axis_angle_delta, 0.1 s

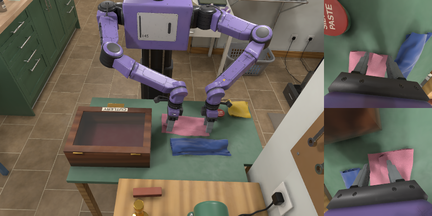R 479 76 24, 20 -14 -97, -98 -1 -20, 49. L 481 273 23, 21 0 -98, 98 1 21, 50. Base. Camera 1200 9 931, -68 2 -73, -1 100 4

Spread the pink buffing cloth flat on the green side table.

right position: 0.7 0.0 0.0
left position: 0.8 0.0 0.0; rotation: 0.00 -0.48 -0.88 0.1
base: 0.0 0.0 0.0
